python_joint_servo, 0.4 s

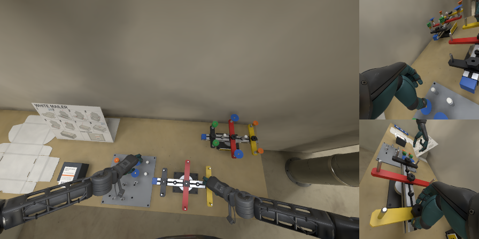R joints -7 68 -71 127 -22 -32 52, 166 -170 983, 2 -1 -100, 66 75 0, 39, tips 15 20 125, 23 74 126, 6 74 125, -10 40 66. L joints 37 76 -99 126 -7 -30 68, 291 235 1019, 0 0 -100, -82 58 0, 37, tips 15 -21 124, 24 -73 126, 6 -73 125, -10 -40 66. Torso joints 655. Base. Camera 219 -3 1795, 40 -2 -92, -5 -100 0
right.servo_j([-0.129, 1.180, -1.231, 2.220, -0.378, -0.550, 0.903])
right.gripper.move(0.039)
right.move_thumb(0.015, 0.020, 0.125)
right.move_index(0.023, 0.074, 0.126)
right.move_middle(0.006, 0.074, 0.125)
right.move_ring(-0.010, 0.040, 0.066)
left.servo_j([0.653, 1.325, -1.729, 2.196, -0.126, -0.523, 1.184])
left.gripper.move(0.037)
left.move_thumb(0.015, -0.021, 0.124)
left.move_index(0.024, -0.073, 0.126)
left.move_middle(0.006, -0.073, 0.125)
left.move_ring(-0.010, -0.040, 0.066)
torso.move(0.655)
base.move(0.000, 0.000, 0.000)

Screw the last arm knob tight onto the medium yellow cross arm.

right.servo_j([0.384, 1.215, -1.639, 2.168, 0.346, -0.339, 0.040])
right.move_middle(0.006, 0.073, 0.125)
right.move_ring(-0.010, 0.040, 0.065)
left.servo_j([0.651, 1.321, -1.729, 2.192, -0.128, -0.522, 1.186])
left.move_index(0.024, -0.073, 0.125)
torso.move(0.656)
